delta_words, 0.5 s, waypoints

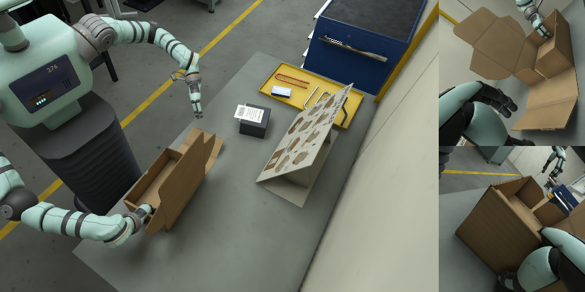R -245 934 353, 2 100 5, 49 -6 87, 5, tips 12 31 103, 17 48 104, 4 49 104. L -82 835 763, 14 96 -23, -19 26 95, 45, tips 13 -11 105, 18 -68 106, 3 -68 105. Base. Camera 1773, 0 81 58, 100 -1 0

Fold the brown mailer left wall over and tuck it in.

R down 9 away 1 tipaway 0 close 4t502512496i499494498m500498499 L right 10 down 53 away 16 tipnear 1 ccw 3 tipleft 5 close 1t500500500i500500500m501501500 B500500500
